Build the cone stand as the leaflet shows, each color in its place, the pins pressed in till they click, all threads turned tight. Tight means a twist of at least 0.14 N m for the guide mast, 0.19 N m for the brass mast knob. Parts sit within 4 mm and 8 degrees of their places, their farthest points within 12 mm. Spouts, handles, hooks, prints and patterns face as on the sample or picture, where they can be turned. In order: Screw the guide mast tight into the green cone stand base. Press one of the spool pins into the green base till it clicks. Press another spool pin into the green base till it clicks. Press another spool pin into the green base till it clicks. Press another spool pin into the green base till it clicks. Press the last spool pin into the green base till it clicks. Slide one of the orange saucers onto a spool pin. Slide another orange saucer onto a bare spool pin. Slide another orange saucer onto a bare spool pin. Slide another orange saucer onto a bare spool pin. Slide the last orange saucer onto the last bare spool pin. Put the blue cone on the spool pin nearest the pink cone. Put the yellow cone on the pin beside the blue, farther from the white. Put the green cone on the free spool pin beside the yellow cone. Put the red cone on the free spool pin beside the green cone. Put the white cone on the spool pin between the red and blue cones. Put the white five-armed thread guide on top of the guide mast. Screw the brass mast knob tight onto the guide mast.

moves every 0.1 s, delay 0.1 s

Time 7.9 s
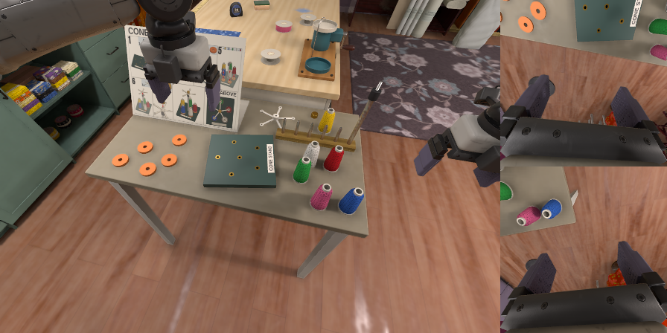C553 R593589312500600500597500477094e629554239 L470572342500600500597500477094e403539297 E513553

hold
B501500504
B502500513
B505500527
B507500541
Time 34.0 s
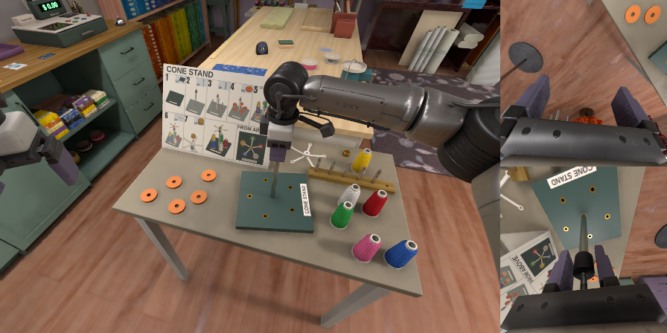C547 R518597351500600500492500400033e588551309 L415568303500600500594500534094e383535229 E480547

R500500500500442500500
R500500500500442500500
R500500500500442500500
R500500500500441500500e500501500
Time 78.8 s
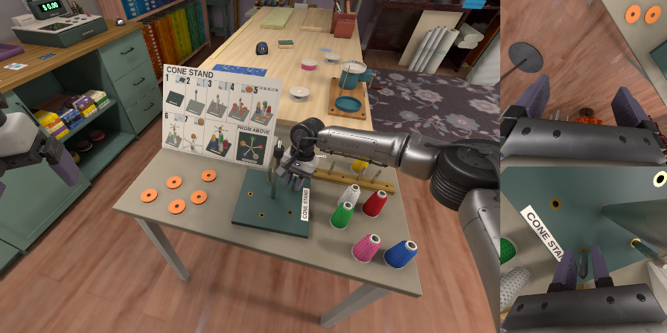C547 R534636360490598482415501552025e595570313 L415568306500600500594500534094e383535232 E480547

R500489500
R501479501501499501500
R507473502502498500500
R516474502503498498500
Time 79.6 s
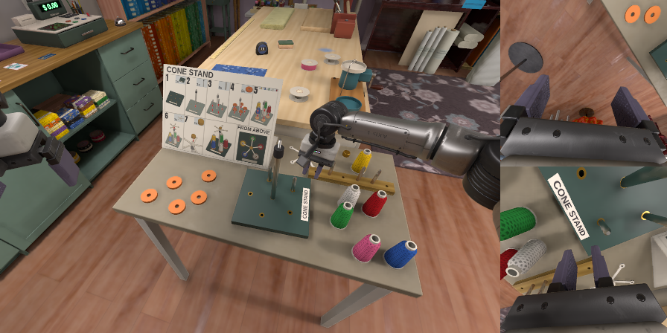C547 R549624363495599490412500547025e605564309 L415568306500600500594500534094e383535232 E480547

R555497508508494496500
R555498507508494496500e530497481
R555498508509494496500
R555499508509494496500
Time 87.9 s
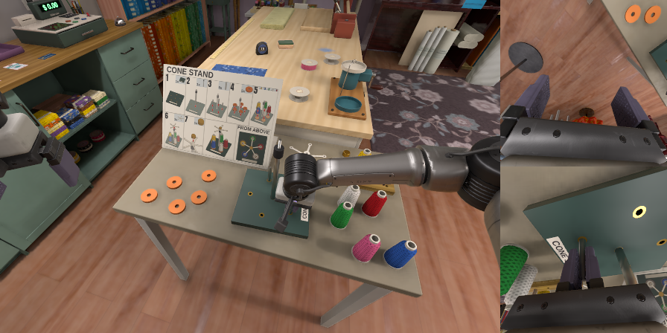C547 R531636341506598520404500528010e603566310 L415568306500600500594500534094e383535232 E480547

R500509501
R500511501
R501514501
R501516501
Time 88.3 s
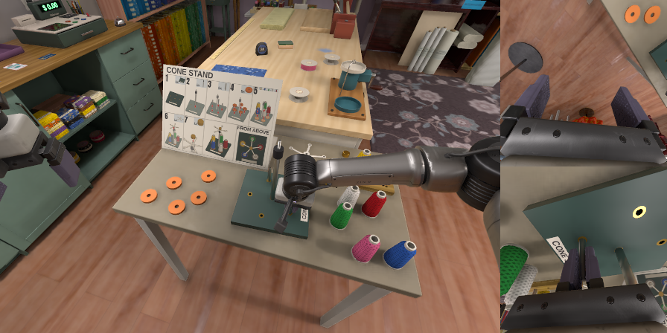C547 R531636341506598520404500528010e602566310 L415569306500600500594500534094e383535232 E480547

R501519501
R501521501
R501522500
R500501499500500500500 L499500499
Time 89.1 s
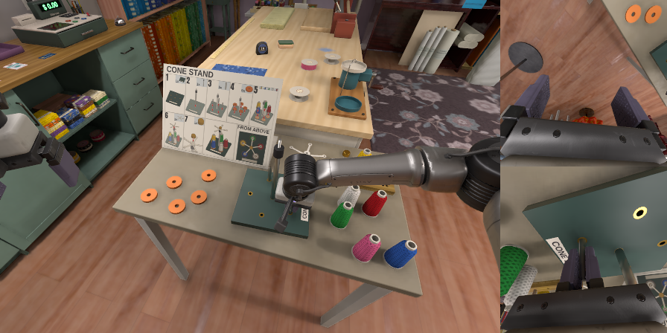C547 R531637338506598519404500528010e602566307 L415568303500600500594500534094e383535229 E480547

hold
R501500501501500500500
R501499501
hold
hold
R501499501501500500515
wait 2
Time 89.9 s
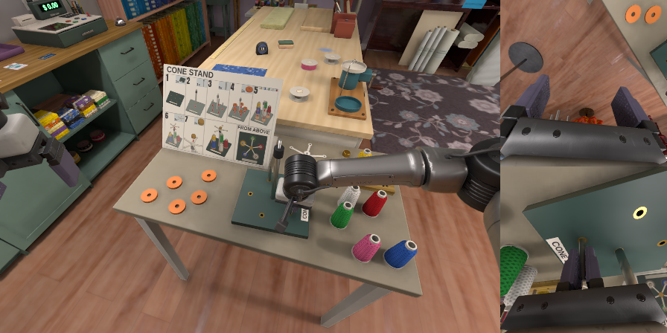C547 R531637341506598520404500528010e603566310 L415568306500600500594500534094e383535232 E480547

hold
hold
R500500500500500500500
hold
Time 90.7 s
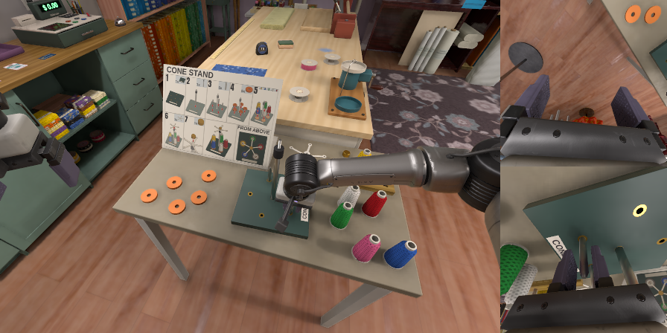C547 R531635341506598520404500528025e603566310 L415568306500600500594500534094e383535232 E480547

R507472504
R519473509
R534481516e526492486
R545489521e530497483
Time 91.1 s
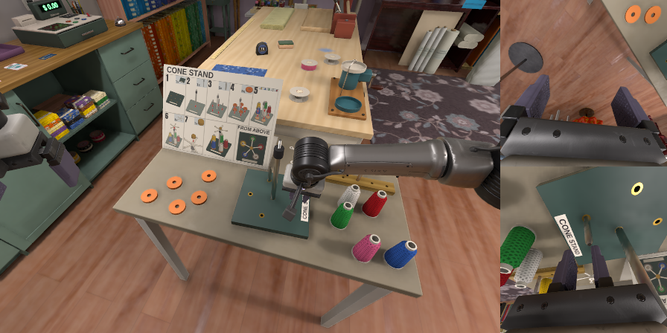C547 R536625344505598520404499528025e607562307 L415568306500600500594500534094e383535232 E480547

R549493524e528499483
R549497525
R549498527
R549500527
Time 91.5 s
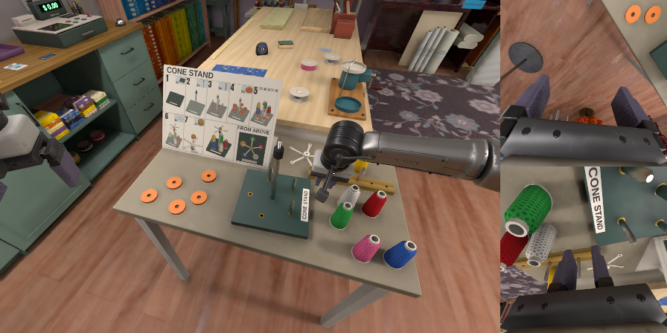C547 R556623354505598520404500528025e619562300 L415569306500600500594500534094e383535232 E480547

R549501527
R548502527
R548503526
R544503523e507502494
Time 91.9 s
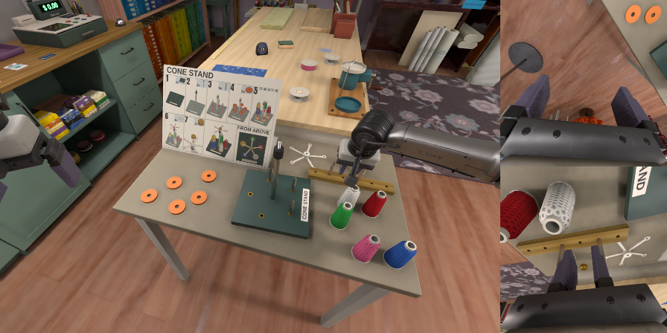C547 R576623365505598520404499528025e626564295 L415569306500600500594500534094e383535232 E480547

R538504519e504501497
R529503515e502499498
R520503510e502501498
R510502506
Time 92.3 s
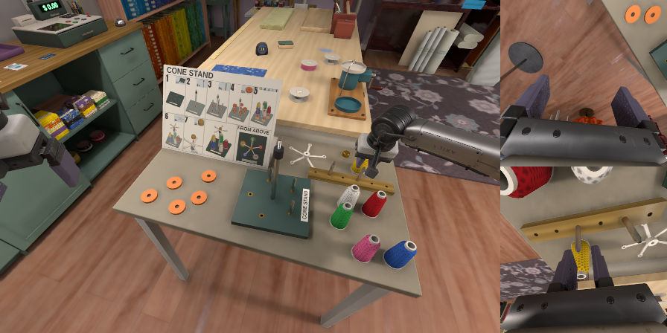C547 R591624373505598520404499528025e628565293 L415569306500600500594500534094e383535232 E480547

R504501502 L500500500
hold
hold
R500508500
R500517500
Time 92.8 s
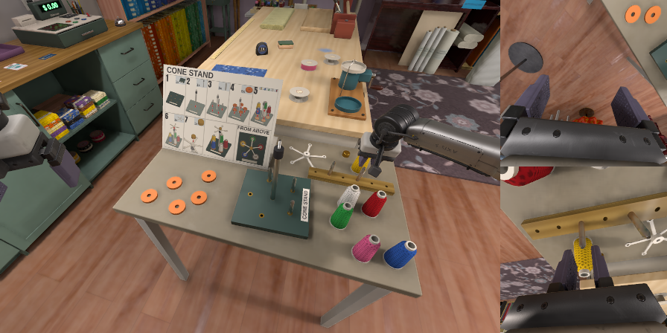C547 R593625374505598520404500528025e628565293 L415569306500600500594500534094e383535232 E480547

R500525500
R500526500
R500522500
R500515500
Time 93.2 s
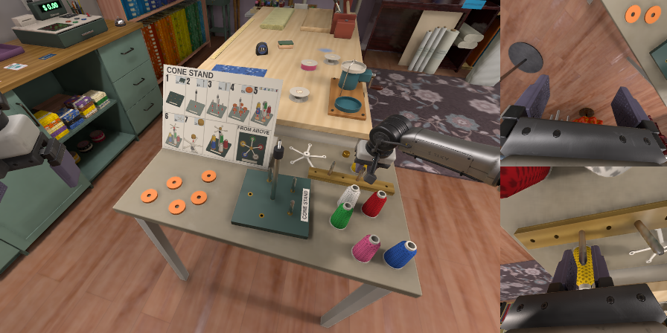C547 R593633374505598520404500528025e627568294 L415569306500600500594500534094e383535232 E480547

R500507500
hold
hold
R501500500500500500475
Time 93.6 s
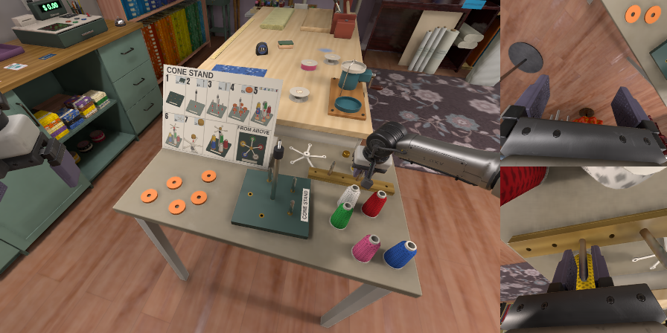C547 R593637374505598520404500528025e627570295 L415569306500600500594500534094e383535232 E480547

hold
R500500500
hold
hold
hold
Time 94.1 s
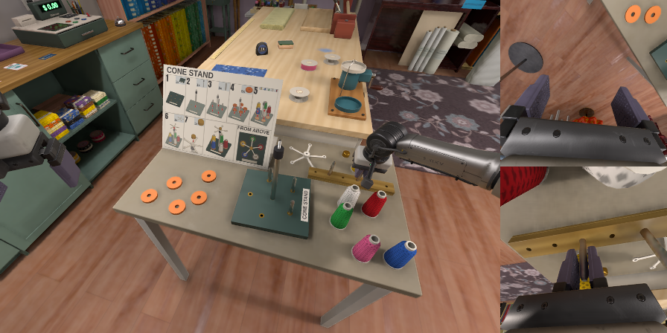C547 R593637374505598520404500528012e627570295 L415569306500600500594500534094e383535232 E480547

hold
hold
R500498500
R500491500
R498482500
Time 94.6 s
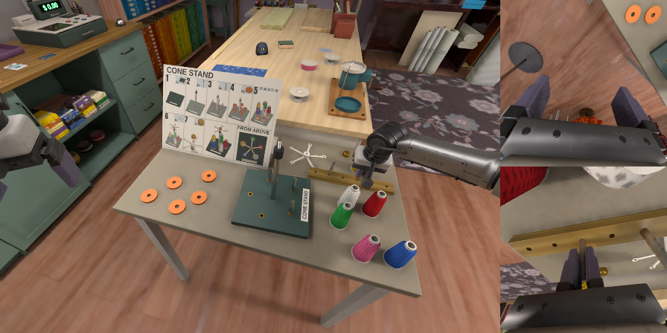C547 R593637374505598520404500528010e627570295 L415569306500600500594500534094e383535232 E480547

R489476497500497500500
R477474492500493500500
R463477486500489499500e496489503
R454480482500487500500e493487505
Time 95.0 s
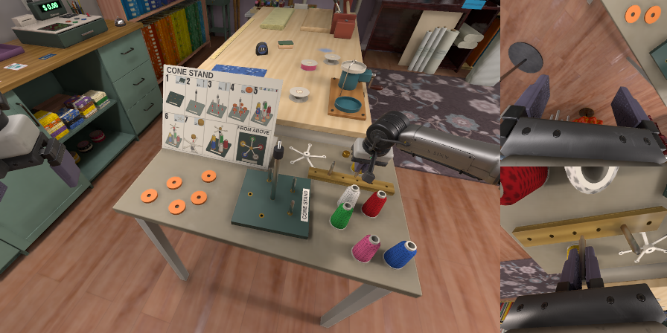C547 R587627371504598521402500521010e628567294 L415569306500600500594500534094e383535232 E480547

R450481478499487500500e492491506
R451481475499487500500e492493506
R452481474500486500500e491490506
R453479473500486500500
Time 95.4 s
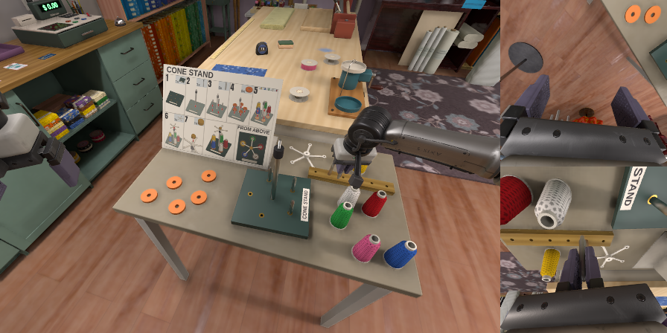C547 R566619362501598521400500502010e625563296 L415568306500600500594500534094e383535232 E480547

R455478471499486500500
R455478470499486500500
R455479470500486501500
R455480470500486501500
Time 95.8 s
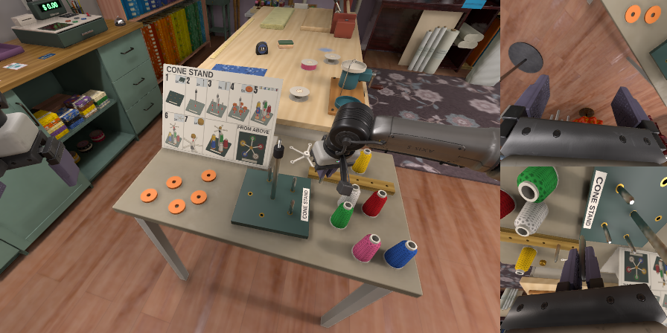C547 R547610347497598521402501482010e620558296 L415568303500600500594500534094e383535229 E480547

R454482470500486500500e478486512
R453486471499486500500e472485514
R452492472499487500500e469489515
R454500475500488500500e468494515
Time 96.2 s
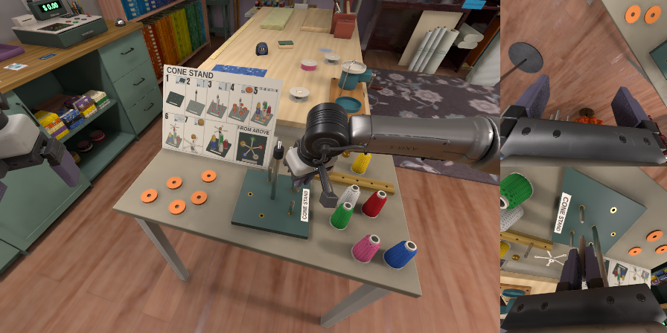C547 R528603338493598520407500463010e611553304 L415569306500600500594500534094e383535232 E480547

R459512482500490500500e470499514
R467525492500494501500
R477539502
R485546510500499500500
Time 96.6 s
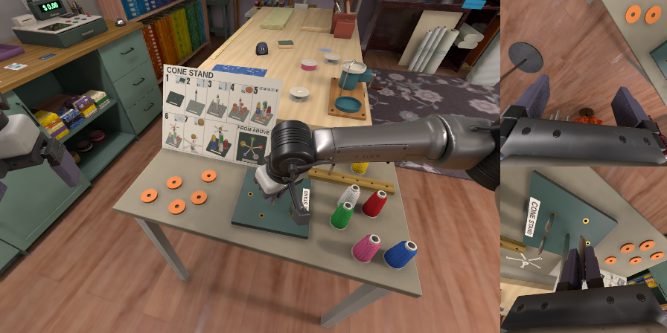C547 R512610332490598519412500452010e598553310 L415569306500600500594500534094e383535232 E480547

R491545513
R496538513
R499527510
R500517507
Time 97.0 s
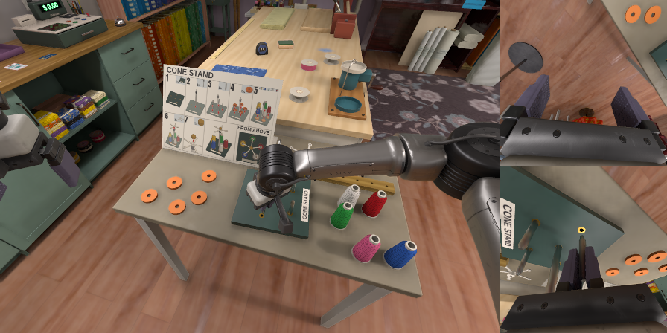C547 R509627337491598518412500452010e592562313 L415569306500600500594500534094e383535232 E480547

R500508504
hold
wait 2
R500500500
R499502502500500501500
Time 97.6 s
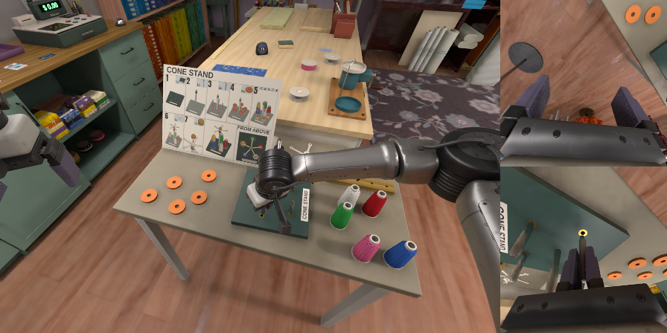C547 R509631338490598518412500452010e591565314 L415569306500600500594500534094e383535232 E480547

R498504503e496500501
R498506502
R499506501
R500506500
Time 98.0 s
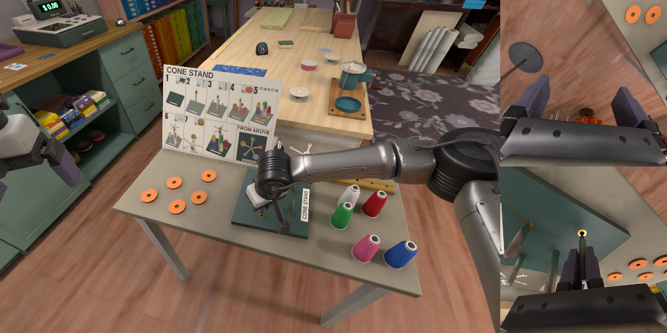C547 R508632339490598518412500452010e590565314 L415569306500600500594500534094e383535232 E480547

R500505500
R500506500
R500506500
R500506500
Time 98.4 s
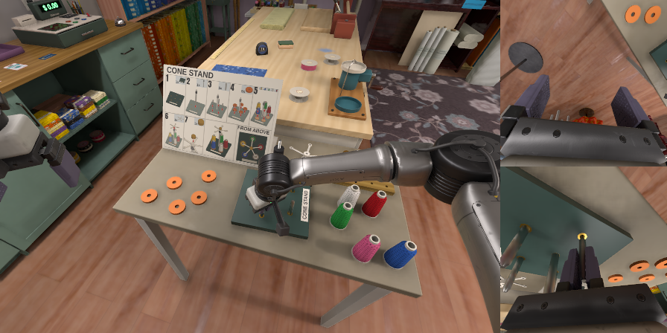C547 R508635339489598518412500452010e590566314 L415569306500600500594500534094e383535232 E480547

R500508500
R500510500
R500511500
R500512500
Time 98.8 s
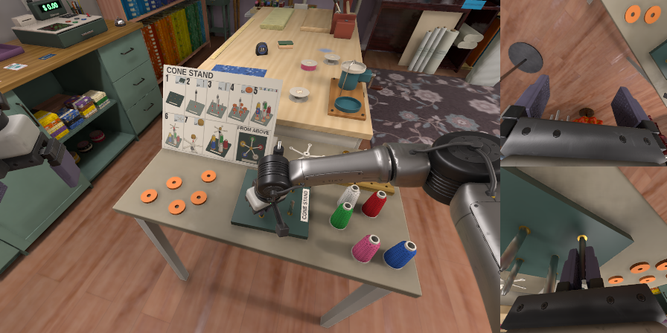C547 R508636339490598518412500452010e590567314 L415569306500600500594500534094e383535232 E480547

R500514500
R500516500
R500518500
R500521500
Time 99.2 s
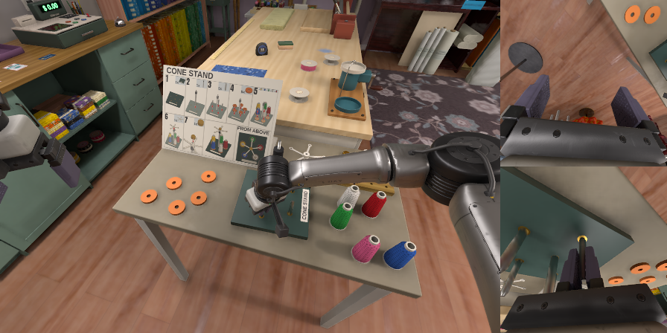C547 R508636339490598518412500452010e589567314 L415569307500600500594500534094e383535232 E480547

R500523500
R499501499500500500500
R500501499 L499500499
L500500499
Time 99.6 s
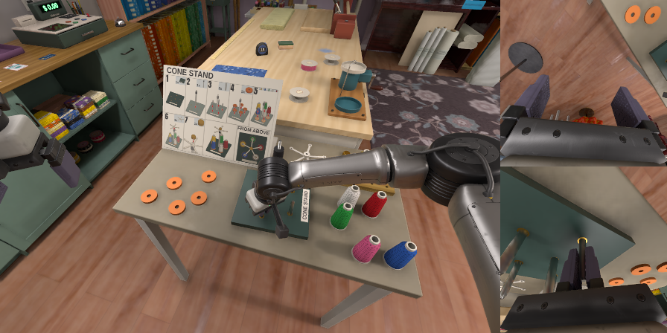C547 R508637339490598518412500452010e589568314 L415569306500600500594500534094e383535232 E480547

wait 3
R500500500
R500499500
hold
hold
R500499500500500500515
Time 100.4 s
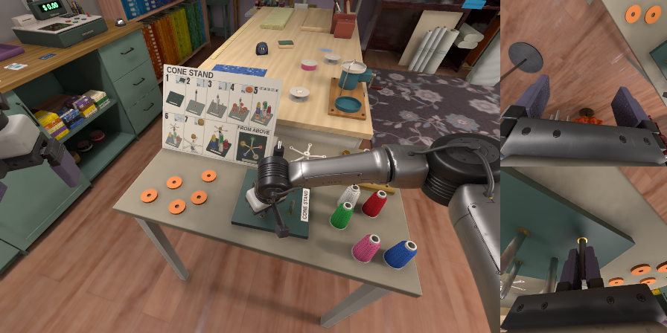C547 R508637339490598518412500452010e590568314 L415569306500600500594500534094e383535232 E480547

hold
hold
hold
hold
hold
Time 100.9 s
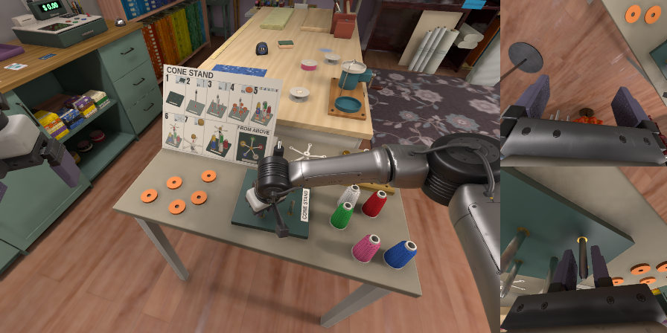C547 R508637339490598518412500452025e590568314 L415569306500600500594500534094e383535232 E480547

R500496500
R500487500
R500473500501501500500
R501459500
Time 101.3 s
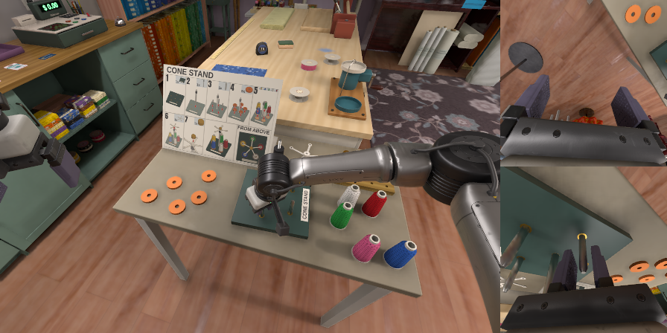C547 R508633339490598518412500452025e590567314 L415569306500600500594500534094e383535232 E480547

R502449501502504501500e508472495
R503444502504509502500
R506447502505512503500
R510455501505511502500
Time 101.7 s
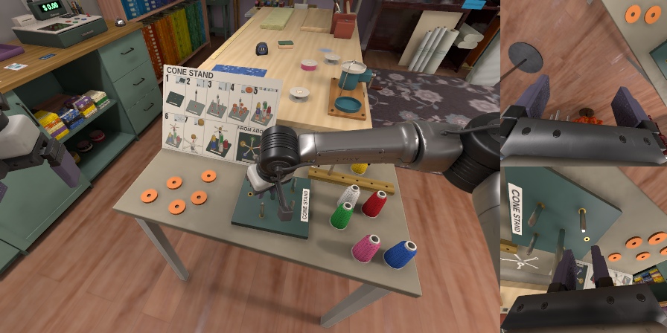C547 R509612340490597524409500460025e593557312 L415569306500600500594500534094e383535232 E480547

R518468502504509502500
R525484504504508501500
R535498509505509501500
R544507516506511501500e535505485
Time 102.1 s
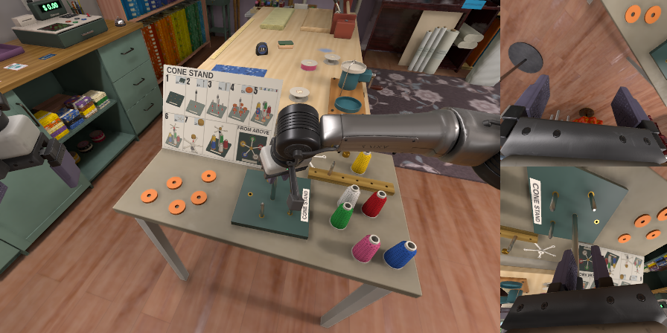C547 R518601341491595531404500472025e600551309 L415569306500600500594500534094e383535232 E480547

R550511523506513502500
R551514527507514501500
R549516529507514501500
R549517530507513500500
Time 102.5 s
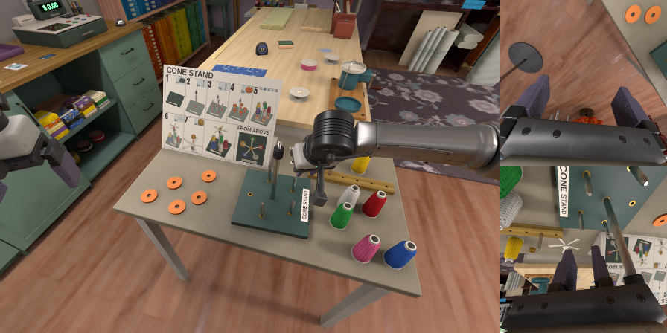C547 R538606350496591541400500490025e614555302 L415569306500600500594500534094e383535232 E480547

R548517532507513500500e519511488
R547517533507514499500e515509490
R543517535508514499500e508509495
R537518537507513499500e503510499
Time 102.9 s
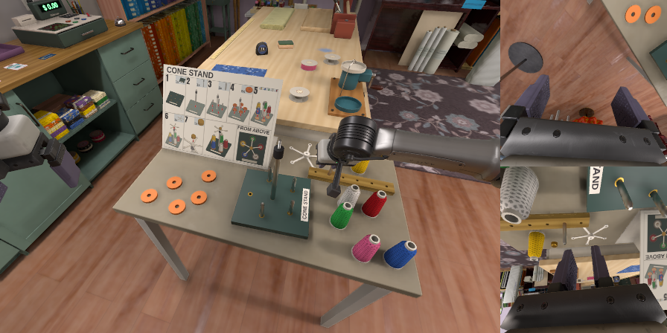C547 R558612364505587550400500510025e623560297 L415569306500600500594500534094e383535232 E480547

R529519537506511499500e495509505
R521519535506510499500e489508509
R514516528505508499500
R509512519
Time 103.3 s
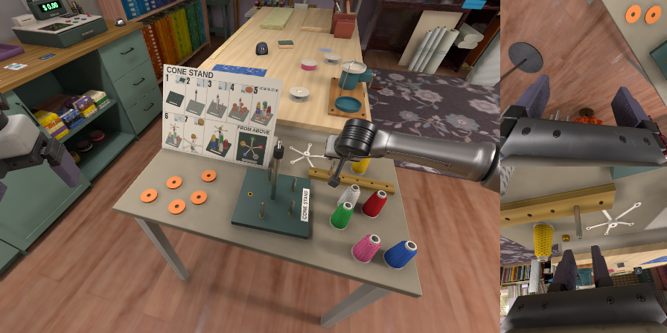C547 R569620379514582556403499526025e622564298 L415569306500600500594500534094e383535232 E480547

R504506510501502500500
R501503504
hold
hold
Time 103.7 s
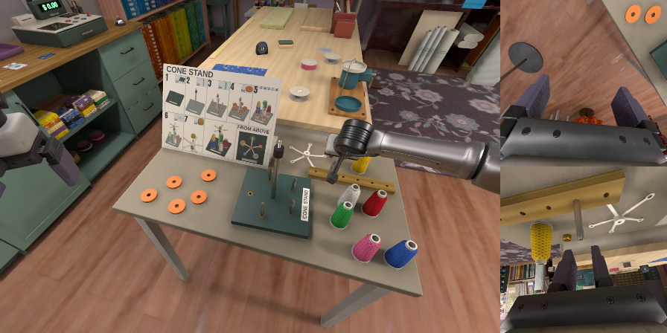C547 R571622379516581556404499529025e619565297 L415568303500600500594500534094e383535229 E480547

hold
R499508500500499499500
R499516500
R499524500
R500525500
R500521500
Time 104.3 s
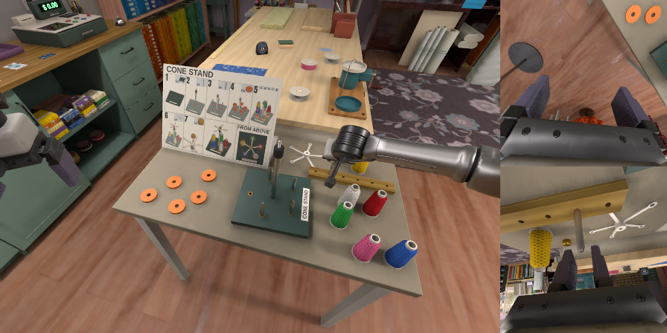C547 R571628379516581556404500528025e618567298 L415568303500600500594500534094e383535229 E480547

R500514500
R500507500
hold
hold
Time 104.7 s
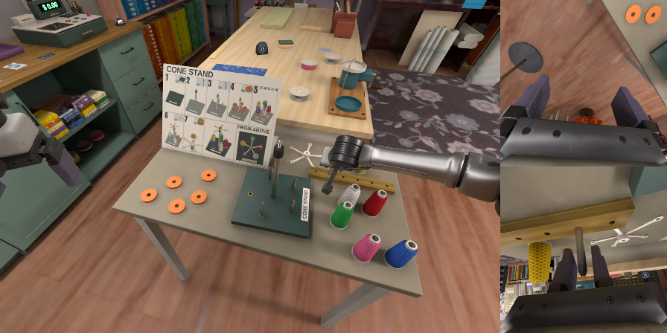C547 R571634379516581557404500528025e618570298 L415568303500600500594500534094e383535229 E480547

R500500500500500500475
hold
hold
hold
hold
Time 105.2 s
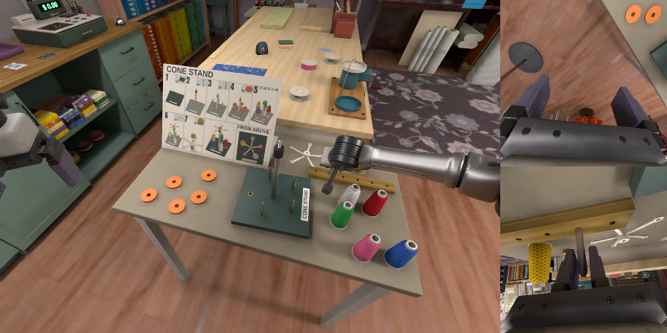C547 R571635379516581557404500528014e618570298 L415568303500600500594500534094e383535229 E480547

hold
R500498500
R500491500
R499482500
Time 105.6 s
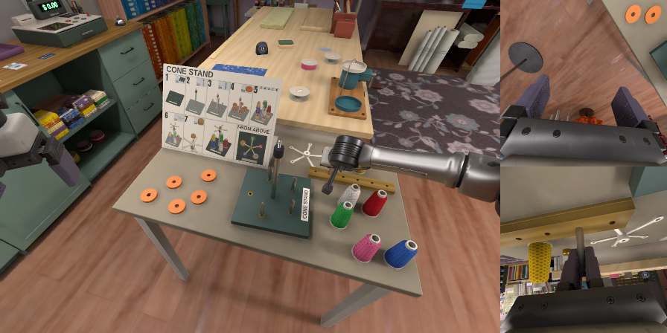C547 R571634379516581557404500528010e618570298 L415568303500600500594500534094e383535229 E480547

R492472501e498487501
R482465503e491482505
R468465506
R458470507
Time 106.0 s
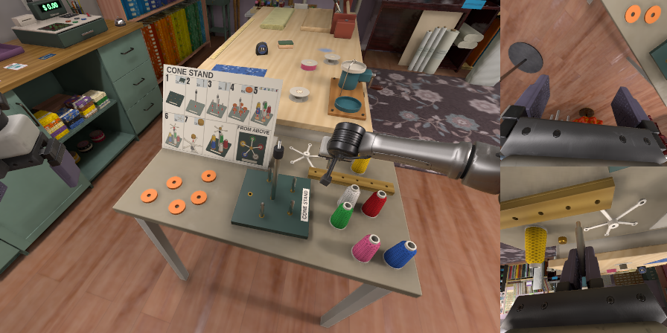C547 R566623383516581557404500528010e617566302 L415569306500600500594500534094e383535232 E480547

R452474508
R450475510
R450476511
R450477510
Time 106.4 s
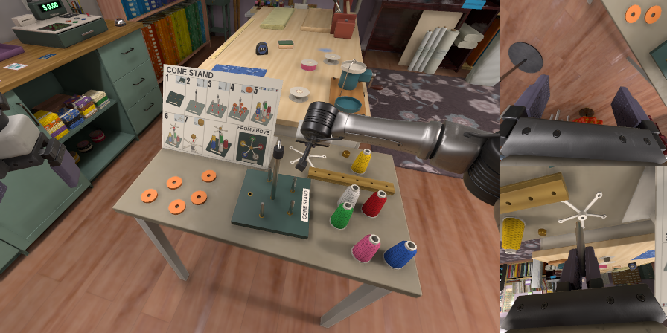C547 R546612387516581556404500528010e603561309 L415569306500600500594500534094e383535232 E480547

R449480509e454489513
R448483507
R447488500
R447494492
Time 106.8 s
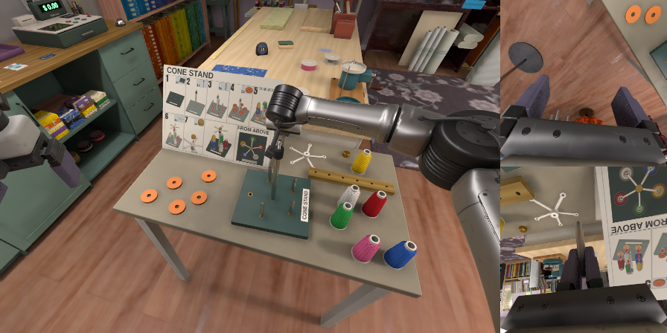C547 R525604390516581556404500528010e584557315 L415569306500600500594500534094e383535232 E480547

R450502482
R456511475
R467522468
R477530464
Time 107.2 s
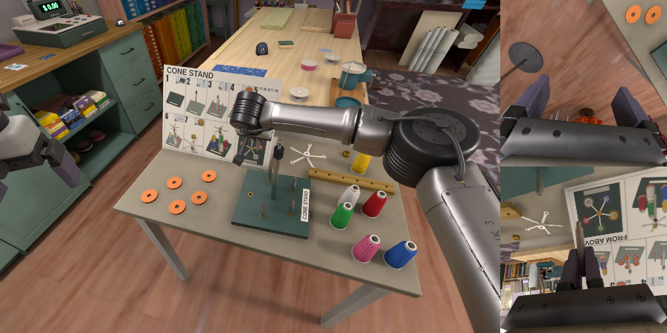C547 R505606382516581557404500528010e569557317 L415569306500600500594500534094e383535232 E480547

R488536462e500509501
R495538463500500500500
R499534468
R501529475
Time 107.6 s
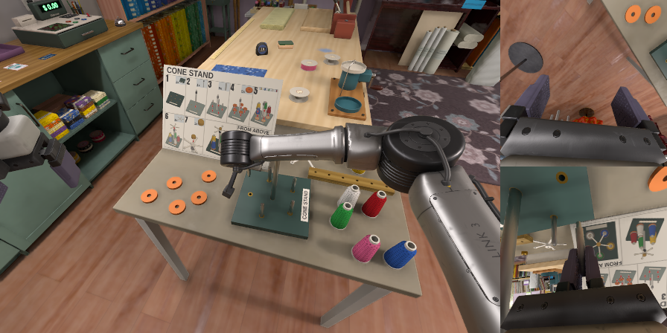C547 R500620367516580557404500528010e568562317 L415569306500600500594500534094e383535232 E480547

R502521483
R501513489
R501506494
R500502498
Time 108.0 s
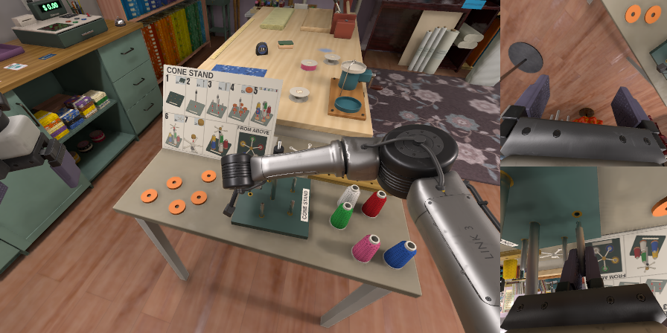C547 R501628360516581557404500528010e569566317 L415569306500600500594500534094e383535232 E480547

hold
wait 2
R500501502
R501503503
R501505503
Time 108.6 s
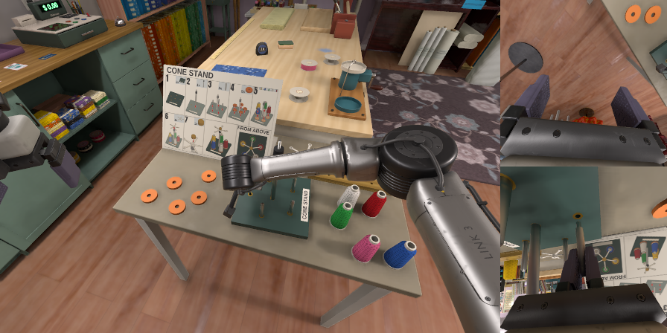C547 R501629360516581557404500528010e569566318 L415569306500600500594500534094e383535232 E480547

R501506502
R501506501
R500506501
R500506500
